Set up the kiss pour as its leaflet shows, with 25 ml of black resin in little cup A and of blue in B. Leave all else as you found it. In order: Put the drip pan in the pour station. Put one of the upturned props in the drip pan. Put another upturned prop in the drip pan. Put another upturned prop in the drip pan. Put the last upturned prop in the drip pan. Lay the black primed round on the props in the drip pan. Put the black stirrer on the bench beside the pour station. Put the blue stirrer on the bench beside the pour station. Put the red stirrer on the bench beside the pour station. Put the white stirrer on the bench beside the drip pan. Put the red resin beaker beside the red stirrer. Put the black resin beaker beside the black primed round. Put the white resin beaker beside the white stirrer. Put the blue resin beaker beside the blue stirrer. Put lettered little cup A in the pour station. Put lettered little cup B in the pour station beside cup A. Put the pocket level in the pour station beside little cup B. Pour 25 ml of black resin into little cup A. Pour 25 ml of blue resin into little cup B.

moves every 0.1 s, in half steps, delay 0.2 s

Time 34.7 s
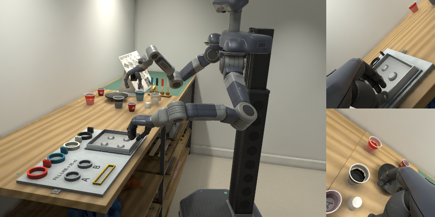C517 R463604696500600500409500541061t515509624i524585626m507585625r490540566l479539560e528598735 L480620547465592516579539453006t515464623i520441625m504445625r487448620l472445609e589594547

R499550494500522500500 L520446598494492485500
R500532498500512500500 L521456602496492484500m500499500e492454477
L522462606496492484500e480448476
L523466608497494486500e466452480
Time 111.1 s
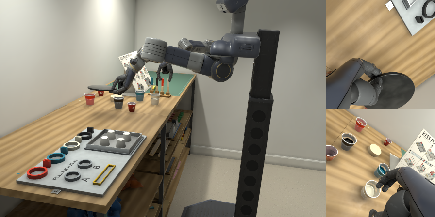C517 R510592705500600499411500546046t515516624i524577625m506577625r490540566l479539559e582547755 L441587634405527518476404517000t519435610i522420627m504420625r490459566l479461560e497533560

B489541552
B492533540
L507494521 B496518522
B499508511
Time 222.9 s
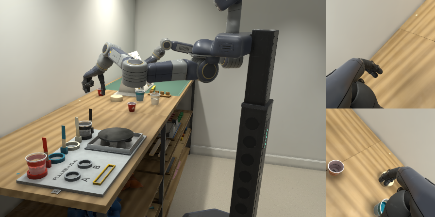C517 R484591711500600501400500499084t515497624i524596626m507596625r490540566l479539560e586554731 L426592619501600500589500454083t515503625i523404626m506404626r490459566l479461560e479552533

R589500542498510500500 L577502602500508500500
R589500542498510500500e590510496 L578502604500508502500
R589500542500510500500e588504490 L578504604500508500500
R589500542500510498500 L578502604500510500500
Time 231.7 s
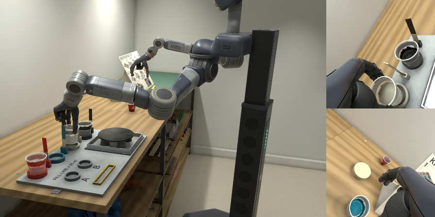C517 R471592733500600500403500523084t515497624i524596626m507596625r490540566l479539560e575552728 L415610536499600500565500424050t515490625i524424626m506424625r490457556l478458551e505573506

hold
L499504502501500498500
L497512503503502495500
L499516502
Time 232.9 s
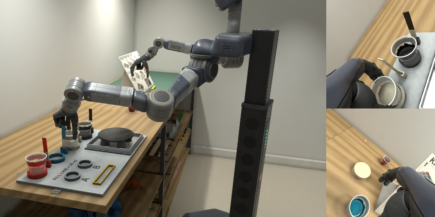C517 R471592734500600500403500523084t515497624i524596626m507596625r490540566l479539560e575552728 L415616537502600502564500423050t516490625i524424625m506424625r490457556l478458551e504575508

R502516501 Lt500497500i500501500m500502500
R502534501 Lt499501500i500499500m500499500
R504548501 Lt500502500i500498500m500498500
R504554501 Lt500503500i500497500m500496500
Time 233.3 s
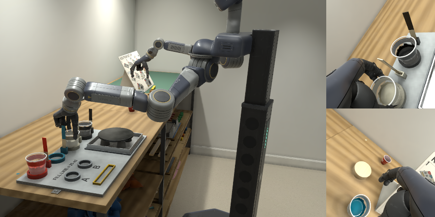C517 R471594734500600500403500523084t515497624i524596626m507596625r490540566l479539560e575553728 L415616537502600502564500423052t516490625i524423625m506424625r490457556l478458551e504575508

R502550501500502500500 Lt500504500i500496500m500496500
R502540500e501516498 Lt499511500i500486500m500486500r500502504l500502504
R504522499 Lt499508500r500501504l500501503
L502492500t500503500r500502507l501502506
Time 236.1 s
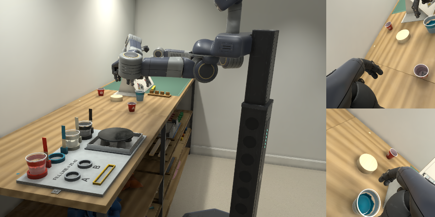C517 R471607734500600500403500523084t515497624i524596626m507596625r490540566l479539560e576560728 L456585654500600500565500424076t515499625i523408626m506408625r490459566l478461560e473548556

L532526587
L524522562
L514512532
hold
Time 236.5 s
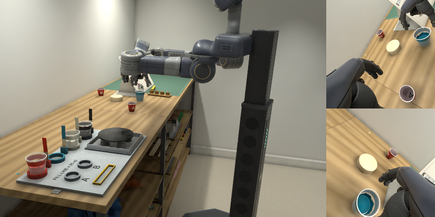C517 R471607734500600500403500523084t515497624i524596626m507596625r490540566l479539560e576560728 L463591674500600499566500424076t515499625i523408626m506408625r490459566l478461560e473549576

hold
hold
hold
hold
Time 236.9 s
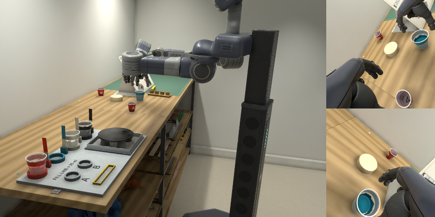C517 R471607734500600500403500523084t515497624i524596626m507596625r490540566l479539560e576560728 L464592676500600500566500425076t515499625i523408626m506408625r490459566l478461560e473550577

R501498496 L501500496
hold
hold
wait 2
R501522498t500505500i500496500m500495500
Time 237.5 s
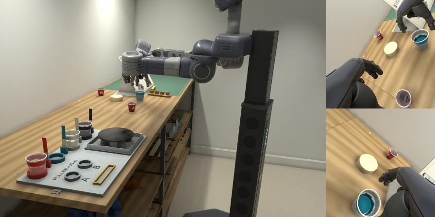C517 R471607734500600500403500523084t515497624i524596626m507596625r490540566l479539560e576560728 L464592675500600500566500424076t515499625i523408626m506408625r490459566l478461560e473550577

R501546496500498500500
R501554496m500495500e499524494
R501546498t500504500i500497500m500495500
R501528498t500505500i500496500m500495500
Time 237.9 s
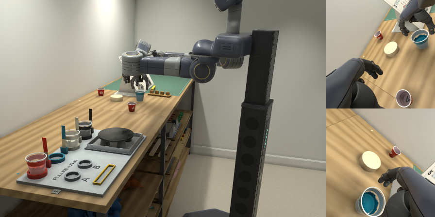C517 R471614734500600500403500522076t515501625i524593626m507592625r490540566l479539560e576563728 L464592675500600500566500424076t515499625i523408626m506408625r490459566l478461560e473550577

Rm500495500
Rt499504500i500496500m500495500 L501498496
Rt499504500i500497500m500495500
Rt500504500i500496500m500495500
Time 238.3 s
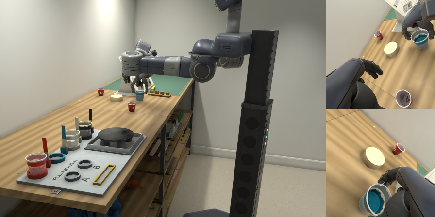C517 R471619734500600500403500522067t516506624i524589626m507586625r490540566l479539560e575566727 L464592675500600500566500424076t515499625i523408626m506408625r490459566l478461560e473550577

Rt500504500i500496500m500495500
Rt500504500i500496500m500495500
Rt500504500i500496500m500499500
Rt500499500i500495500
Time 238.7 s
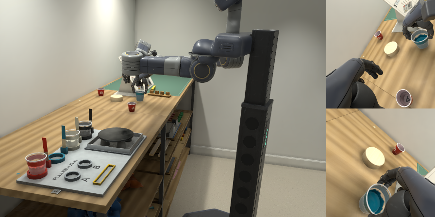C517 R471619734500600500403500522058t515510624i524584626m507581625r490540566l479539560e575566727 L464592675500600500566500424076t515499625i523408626m506408625r490459566l478461560e473550576

Rm500501500
Ri500495500 L501502498t500497500i500503500m500503500
Rt500503500i500499500m500499500 L501520498t500496500i500504500
R501494498t500508499i500497499m500496499r500500498l500500499 L501542498
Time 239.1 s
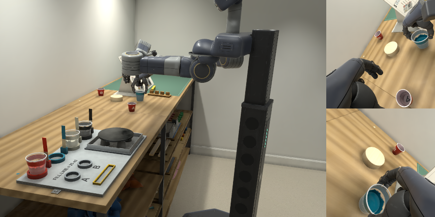C517 R471619734500600500403500522057t515509624i524580626m507581626r490540566l479539560e575566727 L464592675500600500566500424076t515499625i523408626m506408625r490459566l478461560e473550576

R501474498t501513499i499496499m500494499r500500497l500500497 L501562498t500497500i500501500m500502500l501500499e500526500
R503448497t501512499i499494499l501500497e501476504 L500572498t500499500i500501500l501500500
R511422495t501512499i499493499m499493499r500500497e506460507 L501566496t500497500i500502500m500502500r500500499l501500499
R518404491i500492499r500500497l501501497e515450509 L501550496t500501500i500499500m501500500r500501500l500499500
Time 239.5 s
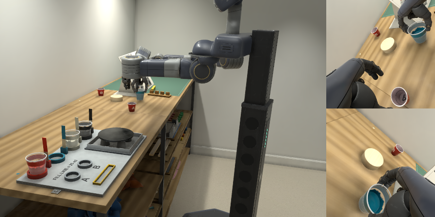C517 R471614734500600500403500522053t515512624i524579625m507580625r490540564l479539557e576563728 L463605675500600500565500424068t515495625i523411626m506412625r490460566l479461559e473555576

R532402486 L503530497t500501500i501500500
R542402485500500500500t500512499m500494499r500500497 Lt500501500i500499500l500500501
R551410483i499494500r500500497l500500498
R559420479e543462508 Lr500499500
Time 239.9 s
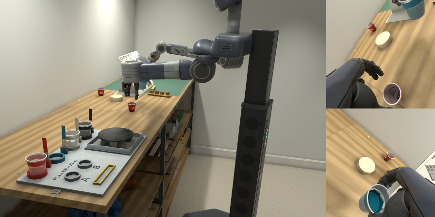C517 R476596732500600500403500523051t515512624i524577625m506578625r491540561l479540555e579555729 L463612675500600500566500424068t515495625i524411626m507412625r490460566l479461559e473559576

R561440479r499501497l500500498e545468505 Le502510500
R553464481e542480504
R532484488e519496501
Rr500501499l500501499e500502500
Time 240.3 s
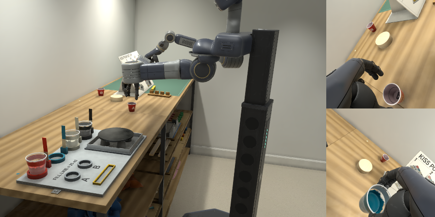C517 R490580728499600500403499523051t515512624i523577626m506578625r490540558l479540552e592547731 L464612675500600500566500424068t515495625i523411626m507412625r490460566l479461560e474560576

hold
hold
Rr500502499l500501499
hold
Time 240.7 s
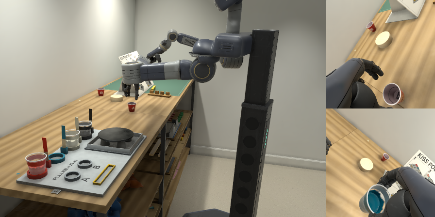C517 R491580728500600500403500523051t515512624i523577626m506578625r490541557l478541551e593547732 L463612675500600500566500424068t515495625i523411626m507412625r490460566l479461560e474560576

R503496495
L501498496
hold
hold
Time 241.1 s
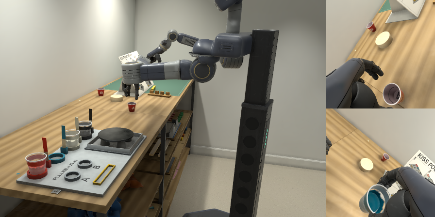C517 R491579727500600500403500522051t515512624i523577626m506578625r490543556l478542551e593547731 L464612675500600500566500424068t515495625i523411626m507412625r490460566l479461560e474560576

hold
L502516500t500496500i500504500m500505500
L502534500
L501540498i500504500m500505500e503516503
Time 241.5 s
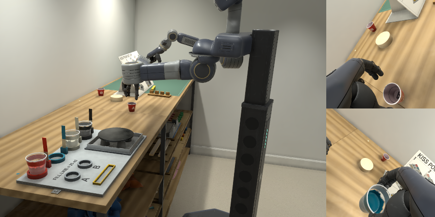C517 R491579727500600500403500522051t515512624i523577626m506578625r490543556l478542551e593547732 L464613675500600500566500424067t515494625i523412626m507413625r490460566l479461560e474561576

L500536498t500497500i500504500m500505500
L501534498t500497500i500504500m500505500
L501532498t500496500i500504500m500505500
L501518498t500496500i500505500m500505500
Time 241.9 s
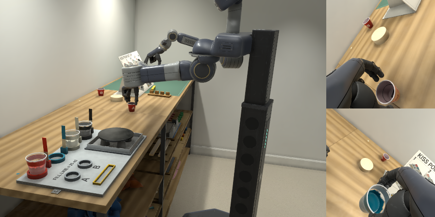C517 R491579727500600500403500523051t515512624i523577626m506578625r490543556l478542551e593547732 L464622675500600500565500424056t515490625i523418626m507419625r490460566l479461560e474564576

L501504498t500496500i500505500m500505500
Lt500496500i500505500m500505500
Lt500496500i500505500m500505500
Lt500496500i500505500m500505500
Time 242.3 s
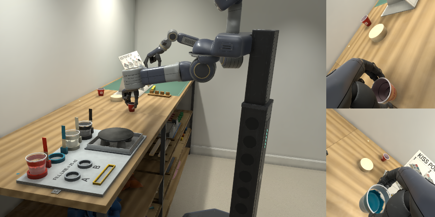C517 R491579727500600500403500522051t515512624i523577626m506578625r490543556l478542551e593547732 L464624675500600500566500424046t515485625i523423626m507426625r490460566l479461560e475566576

Lt500495500i500506500m500505500
Lt499500500i500506500m499500500
Li500506500
Lt500495499i500501499m500503499l500500499
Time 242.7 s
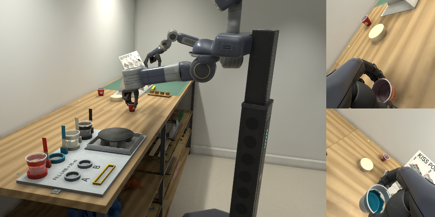C517 R491579727500600500403500522051t515512624i523577626m506578625r490543556l478542551e593547732 L464624675500600500566500424040t515484625i523429626m507429626r490460566l479461560e475566576

Lt501489499i500502499m500505499r500500498l500500498
L501496498502502500500t502488498m500506499r500500497l501500497
L501476496t501491499m500504499
L498450492500504500500i499504499m500505498r500500497l501499497
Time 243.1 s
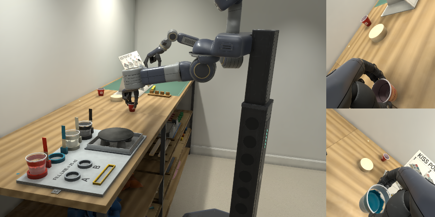C517 R491579727500600500403500523051t515512624i523577626m506578625r490543556l478542551e593547732 L464624675500600500565500424038t515482625i524429625m506429626r490460565l478461558e475566576

L494424483500510500500t500492499r500500497e491460480
L490410469500516500500l501500498e490454467
L484410454500518500500t500491499r500500497l500500498e492458451
L479416441500522500500t500490499m500505499l500500498e495466439
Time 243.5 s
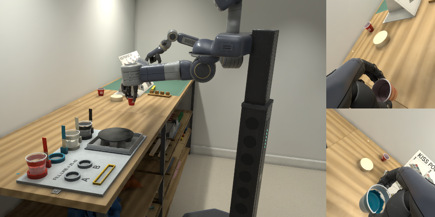C517 R491580727500600500403500522051t515512624i523577626m506578625r490543556l478542551e593547732 L463612673500600501561501421037t516482624i523430625m506430625r490460562l479460556e473561573

L475424432500524498500t501489498i500505499r500499497l500500498
L471432425500524498500t501488498m500506498r500499497l500499498
L469442419500524500500
Re494500500 L469452415500524500500r500499498e512498431
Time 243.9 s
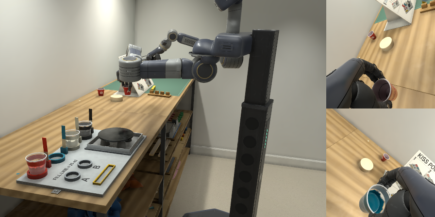C517 R491579727500600500403500522051t515512624i523577626m506578625r490543556l478542551e593547732 L457594660500600500547500412036t516481624i523430625m506430625r490459559l479460553e472553560

L472468422500520500500e511502446
L476482438500514500500t500489498r500499499l500499499e512506456
L487492466500508500500
hold
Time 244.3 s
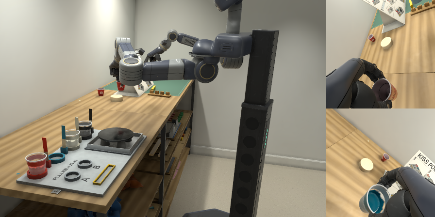C517 R491580727500600500403500523051t515512624i523577626m506578625r490543556l478542551e593547732 L451586643500600501532501405036t516481624i524430625m506430625r490458557l478459552e475553545

R502500500
hold
hold
L501500498
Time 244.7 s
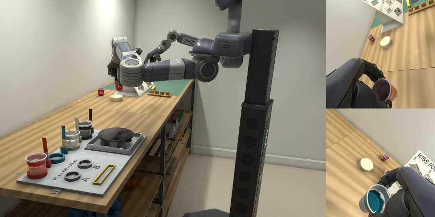C517 R491579727500600500403500523051t515512624i523577626m506578625r490543556l478542551e593547732 L450585641500600501530501405036t516481624i524430625m506430625r490458556l478458551e476554542

hold
L501502498
hold
hold
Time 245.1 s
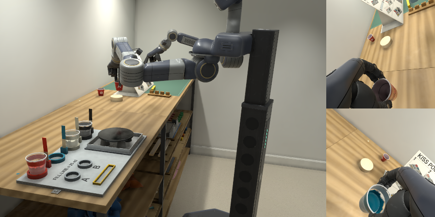C517 R491579727500600500403500522051t515512624i523577626m506578625r490543556l478542551e593547732 L450585641500600501530501405036t516481624i524430625m506430625r490458556l478458551e476554542

hold
B500502505
B498510519
B496520537
B494527550
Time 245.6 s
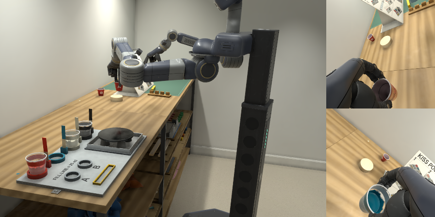C517 R490579727500600500402500522051t515512624i523577626m506578625r490543556l478542551e592547731 L449585640500600500531500405036t516481624i524430625m506430625r490458556l478458551e476554541

B494529554
B495527548
B496519534
B498508516
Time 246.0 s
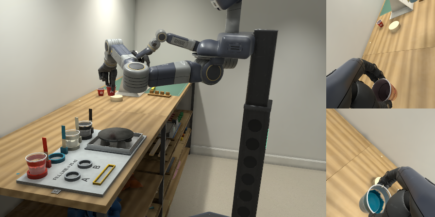C517 R471579701500600500400500508051t514512624i523577626m506578625r490543556l478542551e571546720 L442586609500600501543501410036t516481624i524430625m506430625r490458556l478458551e482554516

B500505513
B501513526
B500523543
B499529553
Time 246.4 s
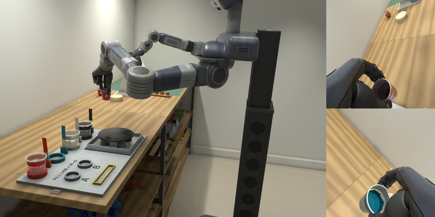C517 R462580687500600499400500500051t514512624i523577626m506578625r490543556l478542551e557547710 L441585593500600500551500414036t516481624i524430625m506430625r490458556l478458551e488554499

B500529553
B500524543
B500514525
B500506512
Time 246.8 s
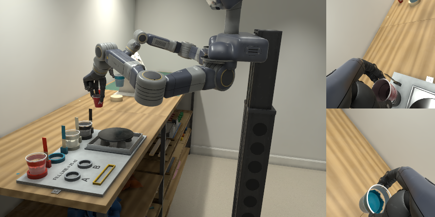C517 R444579651500600501401500484051t514512624i523577626m506578625r490543556l478542551e535546693 L437586555500600501564501423036t516481624i524430625m506430625r490458556l478458551e500554473

B502508516
B504517533
L496502484 B505526548
B506530554
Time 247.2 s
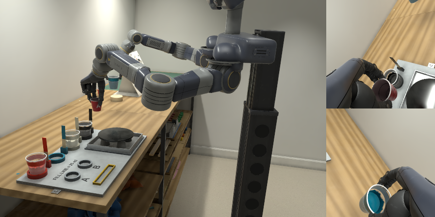C517 R441579645500600499402500480051t514512624i523577626m506578625r490543556l478542551e531547689 L439585549500600500567500426036t516481624i524430625m506430625r490458556l478458551e502554468

B505528549
B504520535
B502509516
B502505512
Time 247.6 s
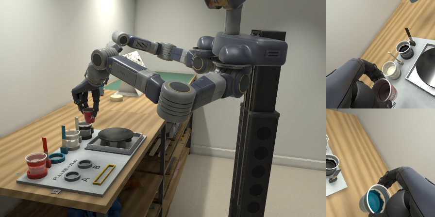C517 R426579603500600501407501464051t514512624i523577626m506578625r490543556l478542551e508546664 L440586508500600502578501438036t516481624i524430625m506430625r490458556l478458551e518554442

B505511525
B509521543
B511527553
B511528553
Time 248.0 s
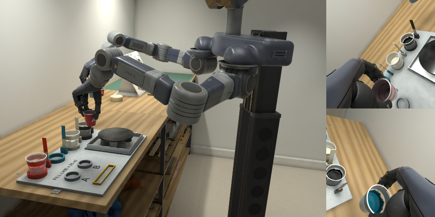C517 R423580594500600499409499459051t514512624i523577626m506578625r490543556l478542551e498547653 L443584500499600499582500443036t516481624i524430625m506430625r490458556l478458551e525554433

B510523543
B506513525
hold
hold
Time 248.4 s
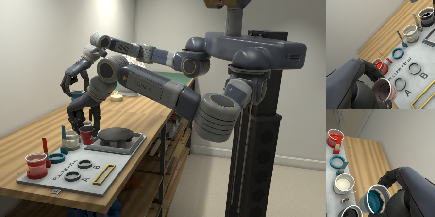C517 R416579556500600501416501446051t514512624i523577626m506578625r490543556l478542551e485546634 L449586466500600502589501455036t516481624i524430625m506430625r490458556l478458551e537554418

hold
hold
hold
hold
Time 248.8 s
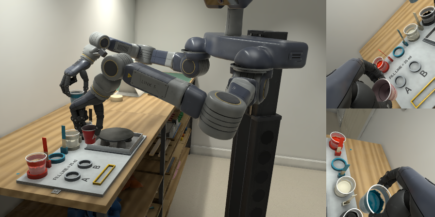C517 R416579558500600499416500446051t514512624i523577626m506578625r490543556l478542551e484547633 L450585468500600500590500455036t516481624i524430625m506430625r490458556l478458551e539554417

hold
hold
hold
hold
